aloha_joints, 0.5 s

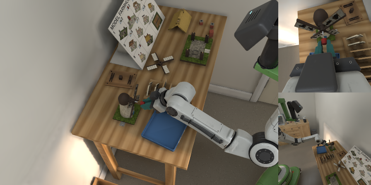R joints -101 37 83 102 -27 -59 -14, 805 305 947, 67 27 -69, 38 -93 0, 17. Torso joints 558. Camera 346 726 1983, 42 -36 -83, -74 -67 -8
[-1.757, 0.647, 1.441, 1.776, -0.475, -1.028, -0.252, 0.18, 0.558]

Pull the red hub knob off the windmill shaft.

[-1.804, 0.639, 1.474, 1.806, -0.478, -1.031, -0.236, 0.00, 0.558]
